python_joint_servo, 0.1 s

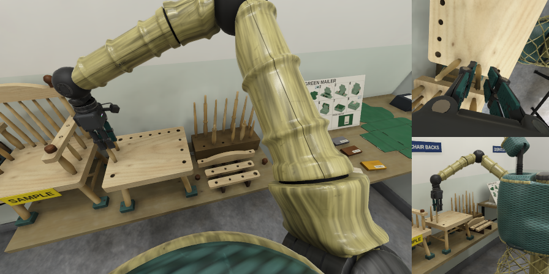R joints 126 10 60 98 125 67 -8, 670 139 356, 0 0 -100, -99 17 0, 27. Torso joints 544. Base. Head -24 43. Camera 126 -33 778, 67 -30 -68, -40 -92 0
arm.servo_j([2.191, 0.172, 1.055, 1.718, 2.177, 1.162, -0.146])
arm.gripper.move(0.027)
torso.move(0.544)
base.move(0.000, 0.000, 0.000)
head.move(-0.415, 0.750)

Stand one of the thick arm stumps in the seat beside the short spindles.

arm.servo_j([2.193, 0.170, 1.056, 1.715, 2.179, 1.168, -0.147])
head.move(-0.413, 0.749)
